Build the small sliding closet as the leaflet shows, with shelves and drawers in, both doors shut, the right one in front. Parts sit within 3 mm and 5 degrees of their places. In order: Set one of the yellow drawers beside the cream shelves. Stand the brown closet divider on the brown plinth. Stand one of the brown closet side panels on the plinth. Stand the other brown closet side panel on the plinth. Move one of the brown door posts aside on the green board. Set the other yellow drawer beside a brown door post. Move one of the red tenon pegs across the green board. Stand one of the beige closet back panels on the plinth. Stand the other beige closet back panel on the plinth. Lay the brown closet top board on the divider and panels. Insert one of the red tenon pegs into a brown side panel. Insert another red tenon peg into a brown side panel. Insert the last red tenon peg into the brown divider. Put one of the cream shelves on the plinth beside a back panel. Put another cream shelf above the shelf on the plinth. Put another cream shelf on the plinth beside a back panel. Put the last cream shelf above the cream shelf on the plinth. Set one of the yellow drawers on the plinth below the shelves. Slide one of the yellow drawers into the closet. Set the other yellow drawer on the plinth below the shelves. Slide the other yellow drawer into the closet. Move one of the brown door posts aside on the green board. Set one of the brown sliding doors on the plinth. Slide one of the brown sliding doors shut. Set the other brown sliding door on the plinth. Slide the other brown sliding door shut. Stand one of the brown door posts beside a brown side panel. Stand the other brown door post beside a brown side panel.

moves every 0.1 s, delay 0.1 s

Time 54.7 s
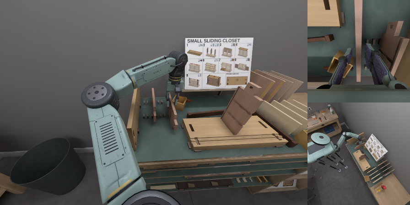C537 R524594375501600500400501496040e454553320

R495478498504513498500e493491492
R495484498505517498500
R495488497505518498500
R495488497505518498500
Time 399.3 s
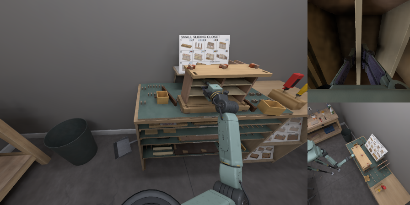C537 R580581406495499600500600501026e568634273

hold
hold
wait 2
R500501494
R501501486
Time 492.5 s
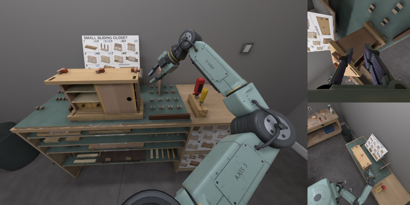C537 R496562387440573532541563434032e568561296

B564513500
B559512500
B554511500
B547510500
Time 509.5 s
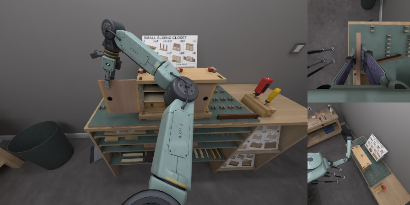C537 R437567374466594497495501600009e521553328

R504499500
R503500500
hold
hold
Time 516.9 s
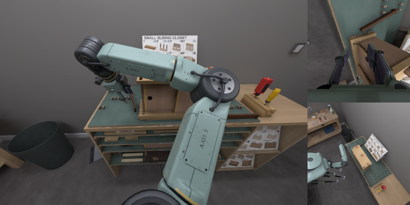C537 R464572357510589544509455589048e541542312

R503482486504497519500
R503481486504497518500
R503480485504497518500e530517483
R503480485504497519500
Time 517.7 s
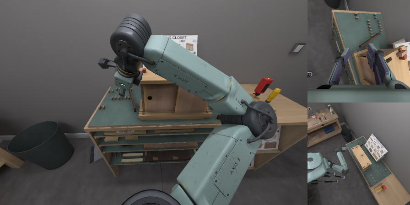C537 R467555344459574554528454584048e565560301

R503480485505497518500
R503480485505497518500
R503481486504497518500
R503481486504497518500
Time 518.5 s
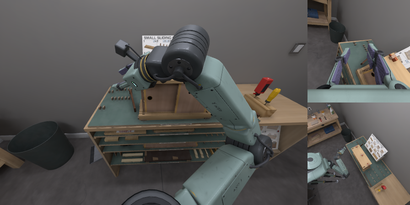C537 R469542334430543557541459581048e572582296

hold
R500500500
hold
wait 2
B503500500
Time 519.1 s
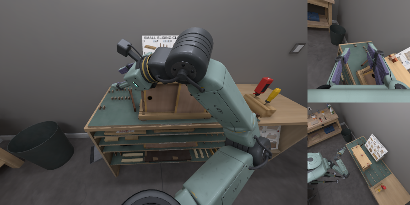C537 R469542333429542557541460582048e572583296

B513497500
B526493500
B540488500
B551485500
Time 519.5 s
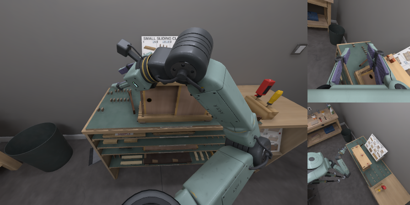C537 R469541333429542557541459582048e572583293

B557484500
B559484499
B559484499
B554485500
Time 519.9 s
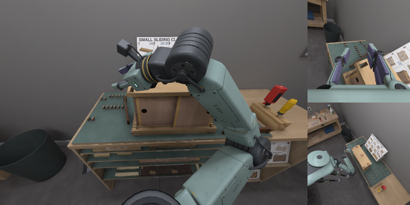C537 R469542333429543557541460582048e572583296

B547487500
B535490500
B521494500
hold
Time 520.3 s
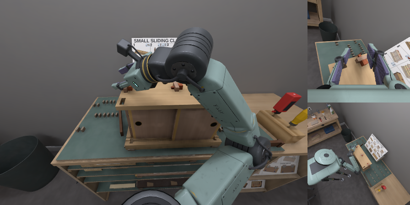C538 R469542333429543556541460582048e572583295

hold
hold
hold
hold
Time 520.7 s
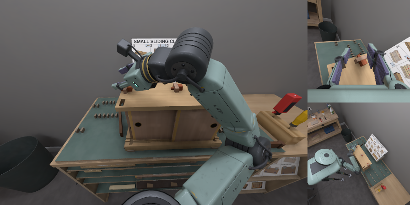C537 R469542333429543557541460582048e572583296

hold
R506499500500502501500
R515497501499505502500
R529495502497509504500
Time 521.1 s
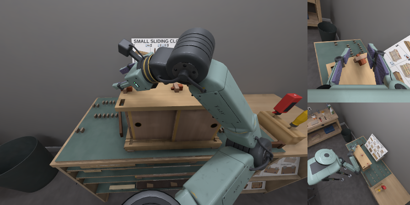C537 R472541334431542559544461581048e574584294

R540493502496512506500
R547492502496515507500
R549491502496516507500
R550491503496516507500
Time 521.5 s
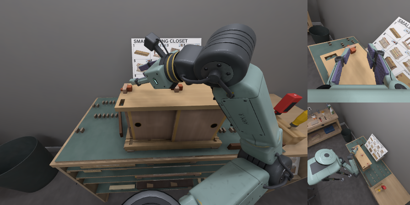C537 R493537335441539571566472570048e580587282

R551491503496516507500
R548492503496515507500e508505476
R545492502496515506500e506501480
R532494502497511504500e505501485
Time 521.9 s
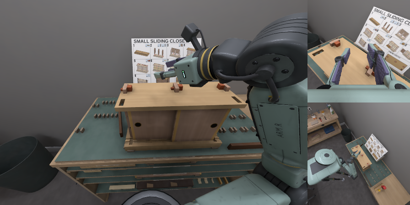C537 R513534336454538580581483555048e583589271

R520496501499507503500
R510498501
hold
hold
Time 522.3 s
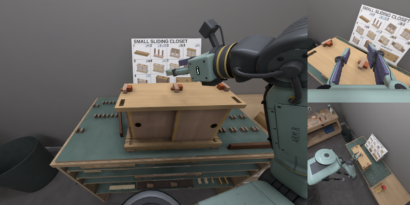C537 R517533336456537582584485552048e584589269

hold
hold
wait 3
B501500500
B504501500
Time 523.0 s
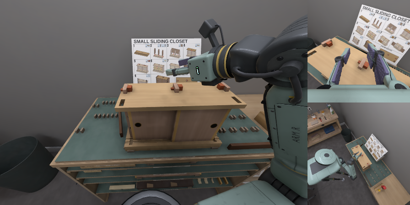C537 R517533336456538582584484552048e584589269

R499501500 B506501500
R499501500
hold
hold
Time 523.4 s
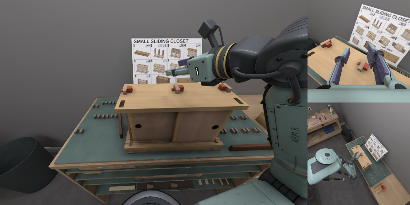C537 R516533336456538582584484552048e584589269

hold
hold
R507500503499502501500
R516500506499505502500
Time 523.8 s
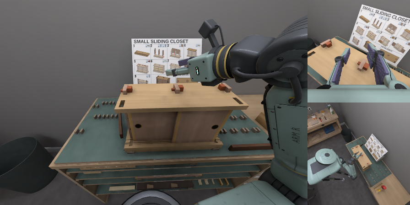C537 R517533336457538582584485551048e584589268

R529501511498509505500
R540502515497513507500
R548502518496515508500
R551502519495516508500
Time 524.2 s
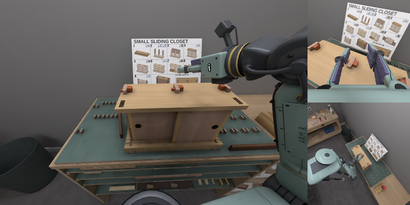C537 R535534343469538587594496535048e585591264

R552502519495517508500
R552502519496517508500
R553502519496517508500e501497495
R553503519496518508500e500495498
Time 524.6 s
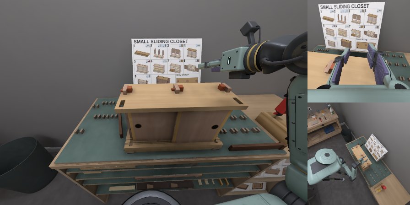C537 R558535351485542590599510511048e586591260

R551505516495518508500
R550508511495517508500
R550512506495516508500
R550515502495516508500
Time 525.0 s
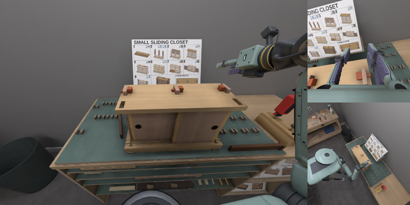C537 R579540356501548588597522487048e586589258

R548519498494516509500
R548522493494517509500
R548525491494517509500
R546525489493516508500
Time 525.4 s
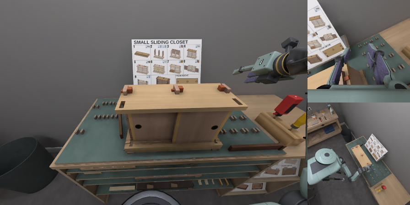C537 R599550353514556581587532463048e586590254

R543526489493515508500
R542526488492515509500e500502496
R538527487491514509500
R533527487491513508500
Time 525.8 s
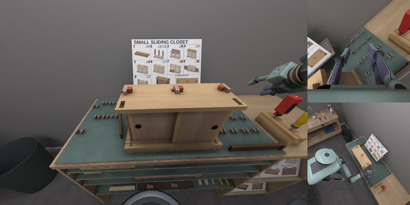C537 R616561348522568570572537442048e587590251

R530528485490513508500
R528529484489512509500
R526529483488512509500
R524528483488511509500e500484492
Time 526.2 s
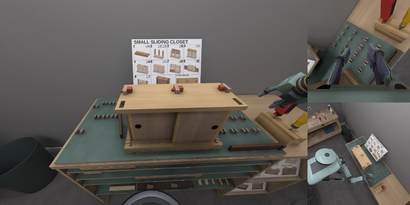C537 R628573341523581554556535425048e587588250

R523529483488511509500e500481490
R524530482487512509500e499481494
R524530482487512509500e499480500
R524530482488512509500e499480503
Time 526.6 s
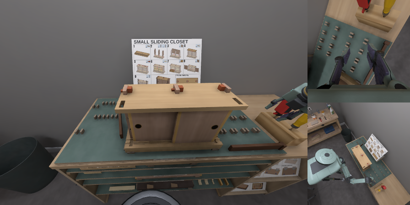C537 R638585334518592534538526411048e587579248

R524528482488512509500e498485510
R523528483488511509500e498490518
R523529484488511509500
R524530484488511508500
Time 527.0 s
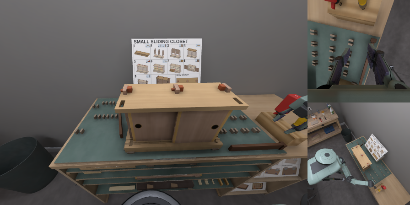C537 R648598326509598516519514403048e586574255

R523528484488511508500
R520525486489510507500
R515519490492507505500
R509511494495504503500
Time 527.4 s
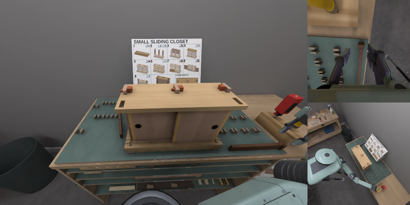C537 R656607321500600502506502400048e582570272

R504505497497502501500
hold
hold
hold
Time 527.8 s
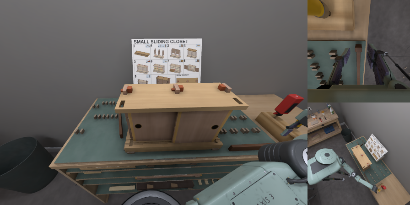C537 R656608320500600500505500400048e580568278

hold
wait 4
R501500501
hold
hold
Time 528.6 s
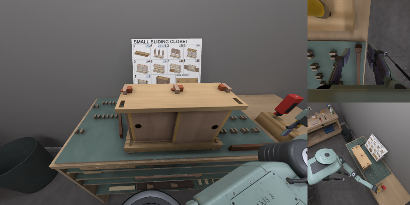C537 R657608321500600500505500400048e579568280

hold
R500507500
R500516500
R500525499
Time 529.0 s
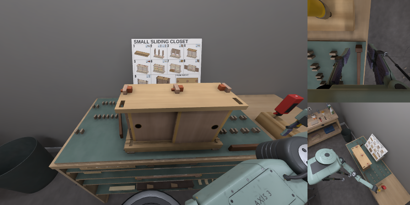C537 R657611321500600500505500400048e581570276

R501528500
R500524500
R500519500
R500511499
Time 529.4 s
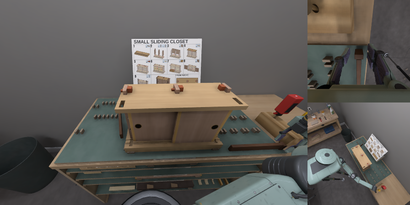C537 R657620321500600500505500400048e583577271

R500507500
hold
R500501500
hold
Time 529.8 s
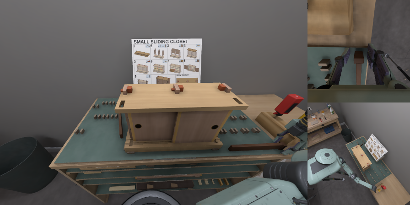C537 R657623321500600500505500400048e584579270

R500500500500501500460
R500500500500501500460
R500500500500500500460
R500500500500500500460
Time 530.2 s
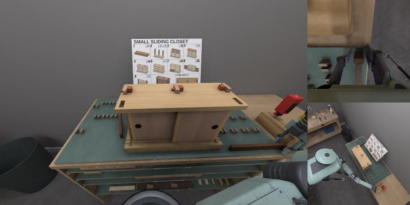C537 R657623321500600500505500400035e584579270

R500500500500500500465
hold
hold
hold
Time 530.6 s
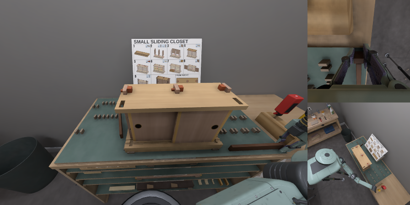C537 R657623321500600500505500400024e584579270

hold
hold
R499494500500500497500
R497486500500500494500
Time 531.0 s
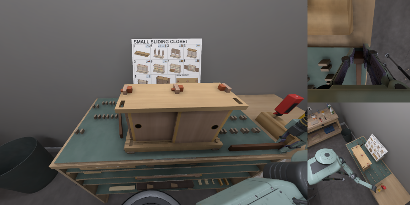C537 R656622321502600500505500400023e584579268

R494474499501500489500
R491464499501500485500
R488458499501500482500
R486457500501500482500
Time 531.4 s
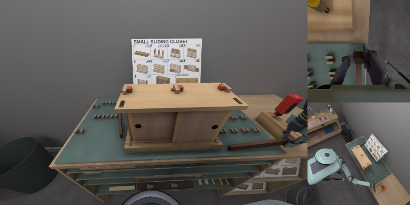C537 R652606320526596501504500400023e586578252

R483458499501500482500e500491473
R480458499501500481500e498486473
R477460499501500481500e495476472
R475461499500499482500
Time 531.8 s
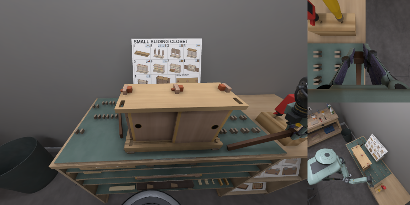C537 R643589320553585503504501400023e585571239

R473463499500499482500
R472463500501500482500e490469481
R471463500501499484500e489467483
R473463500501497488500e490475487
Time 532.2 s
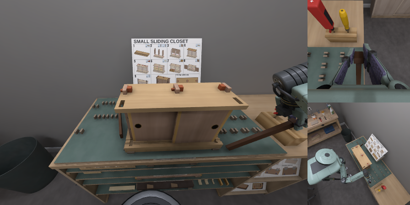C537 R631573320573569505507501400023e582560231

R476462501502493491500
R479460503503489494500
R481456504504485498500
R483455505504483501500
